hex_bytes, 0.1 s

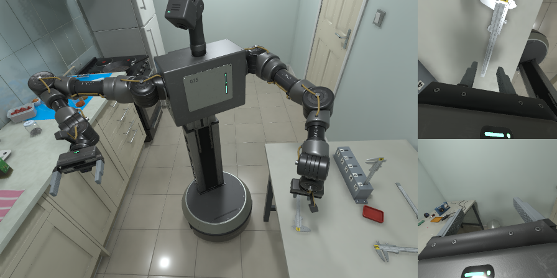R -423 475 364, 27 7 -96, -96 1 -27, 110. L 306 830 506, 8 97 25, -96 0 29, 43. Base. Camera 908, -7 68 73, 100 10 0

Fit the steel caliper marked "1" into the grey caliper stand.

80080080080080080000081780387680781A7EEAFF800800800
